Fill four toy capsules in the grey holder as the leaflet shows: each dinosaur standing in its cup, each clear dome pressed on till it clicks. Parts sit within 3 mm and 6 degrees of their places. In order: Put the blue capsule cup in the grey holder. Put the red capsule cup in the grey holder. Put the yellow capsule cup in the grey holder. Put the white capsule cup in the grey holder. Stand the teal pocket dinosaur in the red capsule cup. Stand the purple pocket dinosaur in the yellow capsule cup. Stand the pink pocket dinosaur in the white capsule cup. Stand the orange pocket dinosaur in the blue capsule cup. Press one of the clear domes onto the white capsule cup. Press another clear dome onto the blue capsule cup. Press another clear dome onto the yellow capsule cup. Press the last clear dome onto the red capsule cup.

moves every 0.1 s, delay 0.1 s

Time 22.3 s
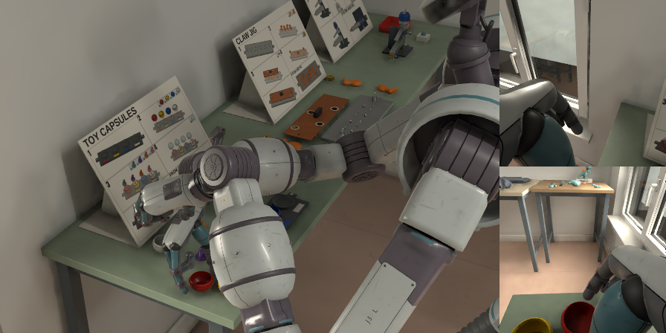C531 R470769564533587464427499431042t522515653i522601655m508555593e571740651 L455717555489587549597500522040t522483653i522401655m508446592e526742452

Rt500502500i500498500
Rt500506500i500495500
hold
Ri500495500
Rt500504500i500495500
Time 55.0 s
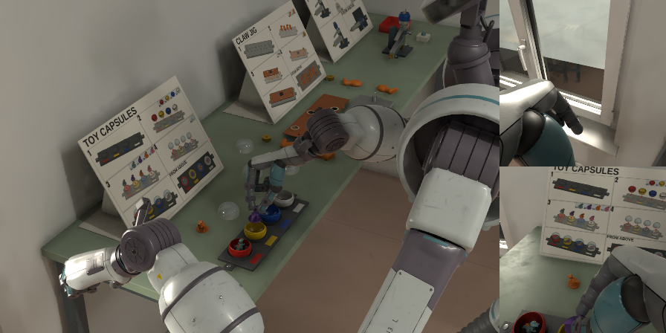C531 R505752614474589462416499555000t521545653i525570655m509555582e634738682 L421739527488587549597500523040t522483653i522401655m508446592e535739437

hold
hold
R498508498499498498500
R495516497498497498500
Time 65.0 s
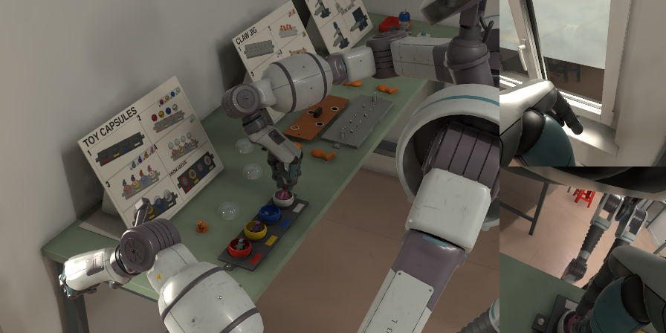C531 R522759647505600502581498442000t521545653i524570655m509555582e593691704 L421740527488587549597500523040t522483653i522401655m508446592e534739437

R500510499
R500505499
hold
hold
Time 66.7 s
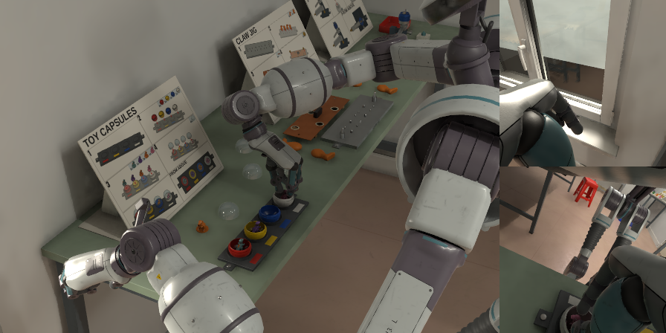C531 R522762647504600503581498442004t521541653i524575655m509555582e593693703 L420740527488587549597500523040t522483653i522401655m508446592e534739437

R490463494t500506499i501494498m500500503e489484501
R477462486500499500500t500501500i500500501m500500503e473477496
R461473477499497500500i499503501m500500503e456479487
R448483471499496501500t500498501e446487476
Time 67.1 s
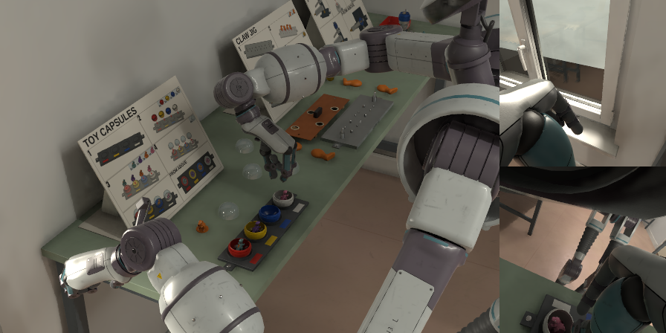C531 R516748643504600503582498443000t521543653i524573655m509554591e588686704 L421740527488587548597500523040t522483653i522401655m508446592e534739437

R444491468499496501500i500501500e443485471
R444494468499496502500e444484468
R445497469500496502500e447491463
R446501469499496502500e451499459
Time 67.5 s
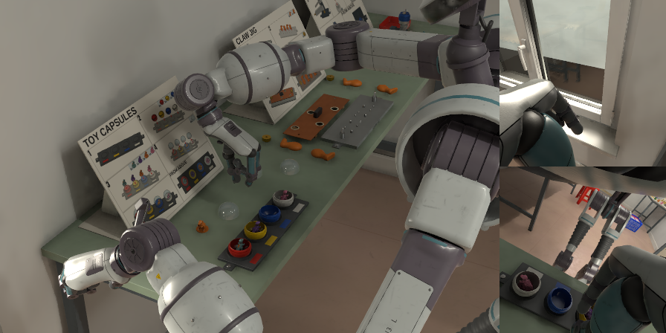C531 R492744630503600501585498448003t521541653i524575655m509554593e565680692 L420740527488587548597500523040t522483653i522401655m508446592e534739437

R445503469499496502500e453500455
R451506472499496502500e460501457
R462506478500497502500e470500464
R477504487
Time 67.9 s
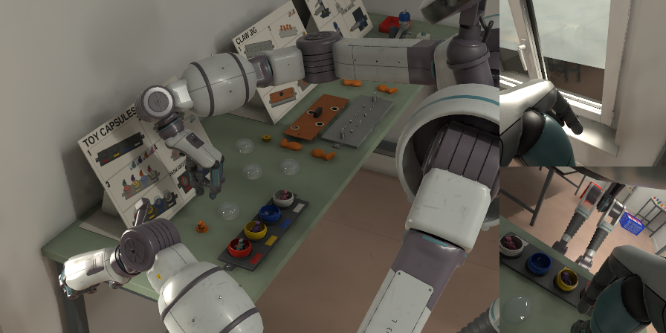C531 R470745618502600499588498453003t521541653i524575655m509554593e544679673 L420740527488587548597500523040t522483653i522401655m508446592e534739437

R491502494
hold
hold
hold
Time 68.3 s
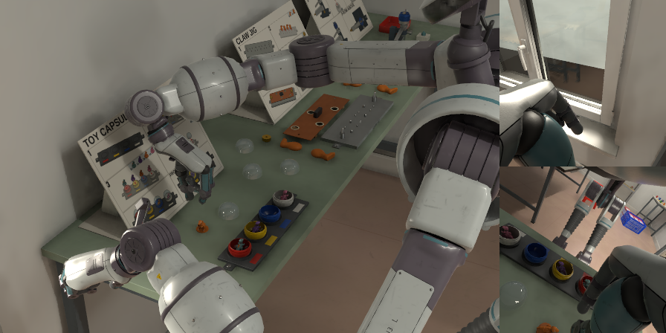C531 R466746615501600500588499453003t521541653i524575655m509554593e539679667 L421740527488587549597500523040t522483653i522401655m508446592e535739437

R501513503t500497500i500503500
R503526505500499501500
R504537506
R503539505e503516498
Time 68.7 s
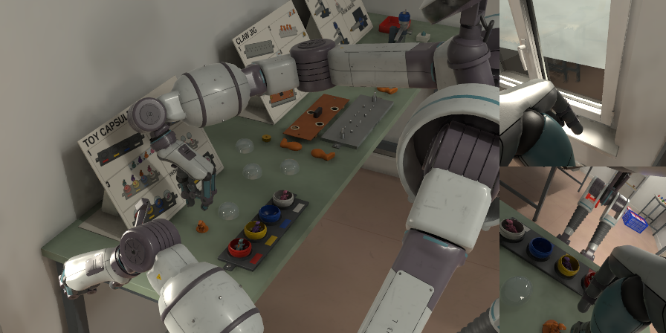C531 R467753617500600500589500454007t521539653i524578655m509554593e541682667 L420740526488587549597500523040t522483653i522401655m508446592e535739437

R502534503e501513496
R501523501e501509496
R500510500e501504498
hold
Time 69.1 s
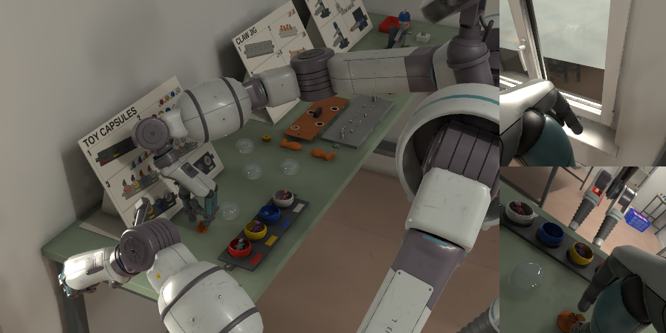C531 R467766618500600500589500454007t521538653i524578655m509554593e541688666 L420739527488587549597500523040t522483653i522401655m508446592e534739437

hold
hold
Rt500503500i500498500
Rt500506500i500495500
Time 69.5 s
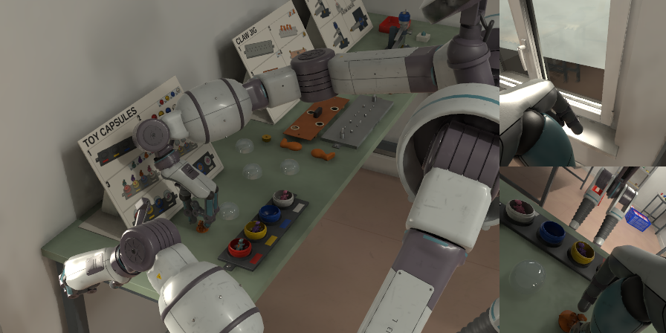C531 R468766618499600500589500454007t521538653i524578655m509554593e541688666 L420740527488587549597500523040t522483653i522401655m508446592e535739437

Rt500506500i500495500
Rt500505500i500494500
Rt500505500i501494500
Rt500503500
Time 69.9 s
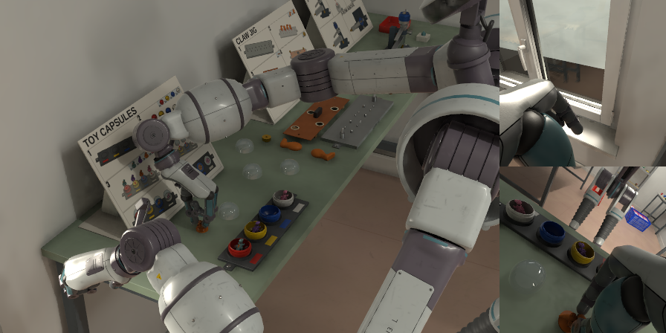C531 R468766618499600500589500454000t521544654i524573655m509554593e541688666 L420740527488587549597500523040t522483653i522401655m508446592e535739437

R500501500t501503498i501496498m500500499
Rt501505498i501495498m500500496
R500499500
R500491500t501508498i501493498m500500496
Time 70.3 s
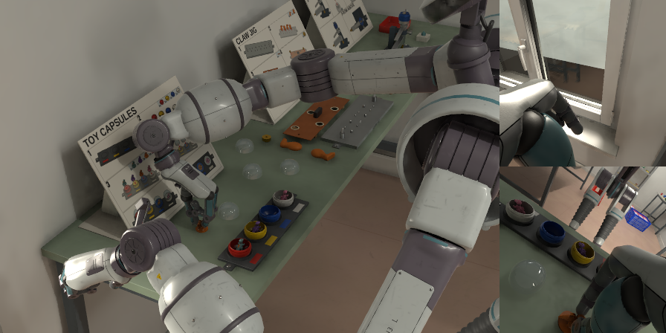C531 R468766618500600500589500454000t521545653i524571655m509554590e541689666 L420740527488587549597500523040t522483653i522401655m508446592e535739437

R500480500500501500500m500500496
R502466500500504500500m500500496
R504458501499509500500e507482518
R509466503499518500500m500500497
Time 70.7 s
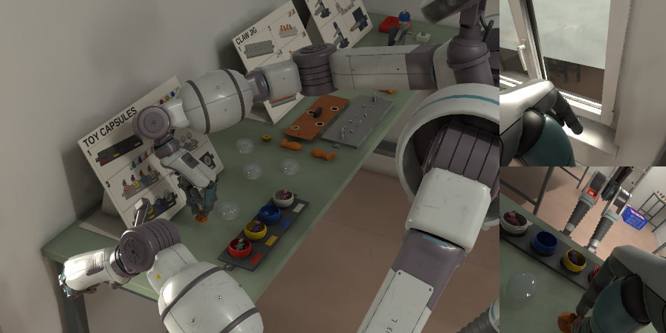C531 R468756618499600500587501450000t521546653i524571655m509554585e542686668 L420740527488587549597500523040t522483653i522401655m508446592e535739437

R514480504499527500500
R516493505499531500500
R516497506498532500500e537505534
R516499505498532500500m500501499e540504533
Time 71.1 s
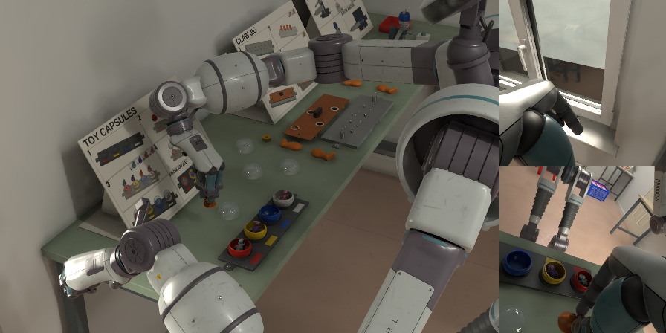C531 R474748619499600501562502421000t521546653i524571655m509554583e552683680 L420740527488587549597500523040t522483653i522401655m508446592e535739437

R516499505498533501500e542504532
R516500504498533501500e543505530
R516500504498532501500e544503528
R516500504498532501500e544501526
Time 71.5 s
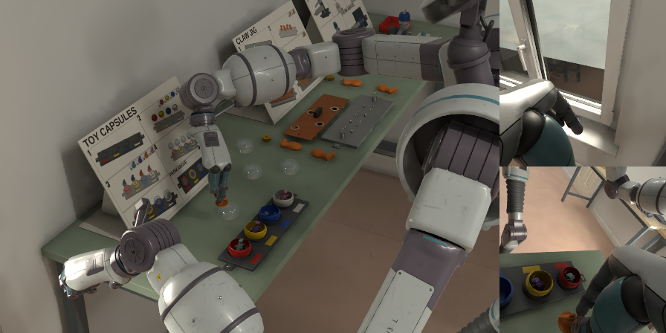C531 R480748621498600501519501402000t521546653i524571655m509555582e569685694 L421740527488587549597500523040t522483653i522401655m508446592e535739437

R516500504498532501500e544500524
R517502504499533501500e543497522
R516501504499533501500e541494520
R516501504499532502500e539493517
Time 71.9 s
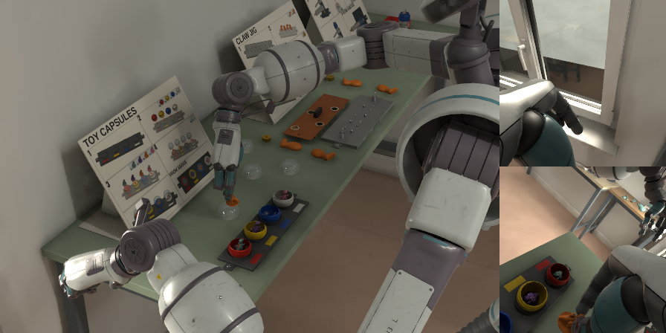C531 R487748623498600502472501404000t521546653i524571655m509555582e586684703 L420740527488587549597500523040t522483653i522401655m508446592e535739437

R516502504499532502500e537494515
R516502504500532502500
R516503504500532501500
R516502504500532501500
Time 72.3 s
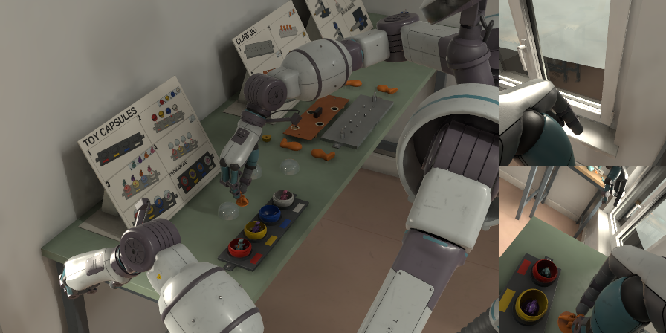C531 R494748625497600503432500427000t521546653i524571655m509555582e601681710 L421740527488587549597500523040t522483653i522401655m508446592e535739437

R516503503500532501500
R515503503500532501500
R515503504501532501500
R515503504502532501500
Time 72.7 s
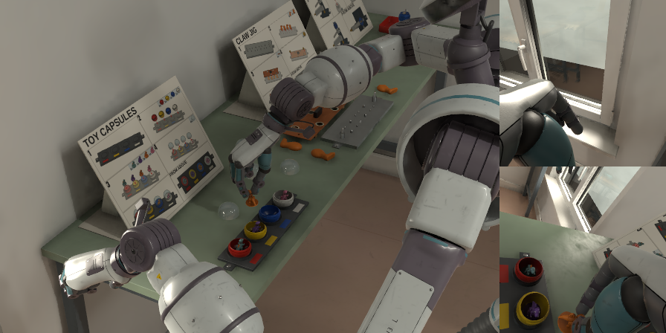C531 R500749626499600504406500466000t521546653i524571655m509555582e610684711 L421740527488587549597500523040t522483653i522401655m508446592e535739437

R515504504502532501500e500517495
R515504503501532500500e494517493
R515505503501532500500e490519491
R515505504502532500500e486520489
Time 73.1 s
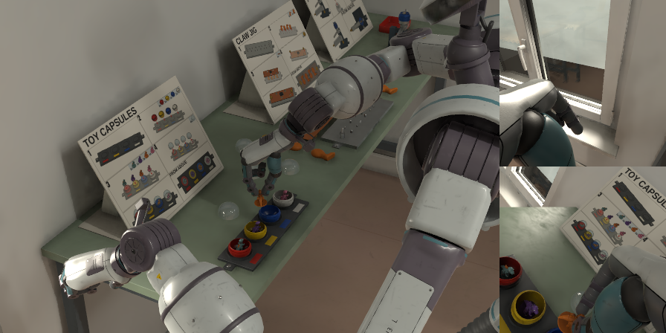C531 R507750628500600504401499512000t521546653i524571655m509555582e612691709 L420740527488587549597500523040t522483653i522401655m508446592e535739437

R515505504502531499500e483521488
R512504503502525499500e483517489
R508504502502518499500
R504502501502510499500
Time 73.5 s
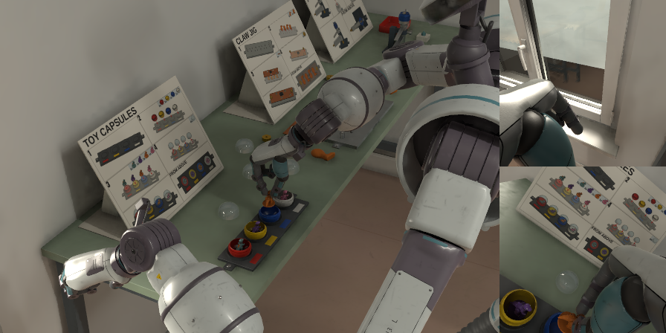C531 R512752629502600505414499550000t521546653i524571655m509555582e607699705 L420740527488587549597500523040t522483653i522401655m508446592e534739437

hold
hold
hold
R501510500503500502500
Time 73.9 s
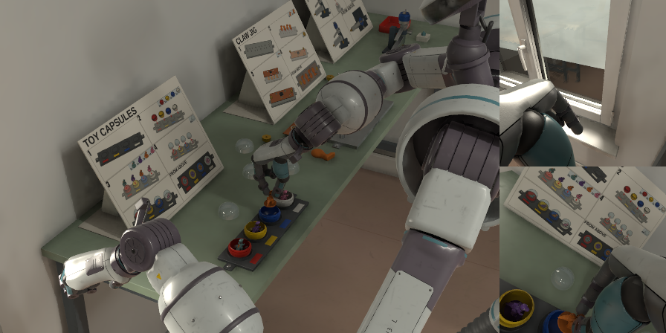C531 R513752629503600506417499555000t521546653i524571655m509555582e605701704 L420740527488587549597500523040t522483653i522401655m508446592e534739437

R502519500504500504500
R502524500503500503500
R500522501
R500517501
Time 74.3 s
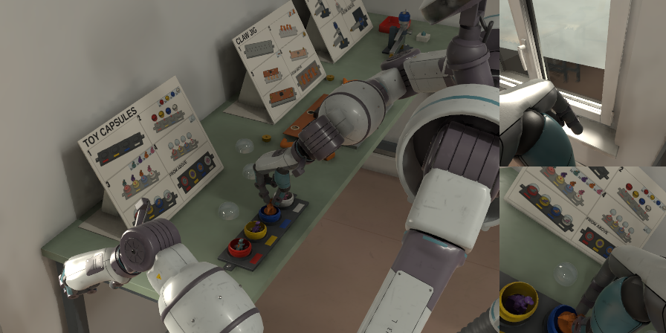C531 R513759630499599510417494555000t521546653i524571655m509555582e606705703 L421740527488587549597500523040t522483653i522401655m508446592e534739437

R500511500e502501499
R500506499t502506499
hold
Rt501504499i500495499
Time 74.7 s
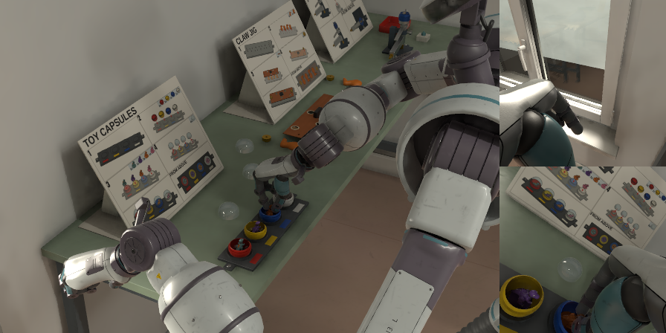C531 R513763630499599510417493555000t522546653i524571655m509555582e607706702 L420740527488587549597500523040t522483653i522401655m508446592e535739437

Rt501504499i500494499m500499501
Rt501503499i501495499
Rt500501500i500498499m500500501
Rt500499500i500500499m500501499
